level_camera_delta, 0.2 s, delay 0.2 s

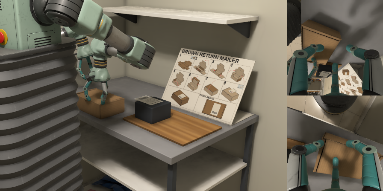R -201 507 1488, -8 100 -1, -56 -4 83, 62, tips 0 -42 147, 35 21 147, -30 19 146. L -252 440 1672, 27 96 -5, -12 9 99, 67, tips 0 41 146, 36 -21 146, -35 -20 146. Base. Camera 592, 0 31 95, 100 -1 0

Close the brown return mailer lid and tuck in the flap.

R503477495500500501504t500500500i501500500m494502501 L473504507477450514501t500501500i500500500m500500500 B500500500
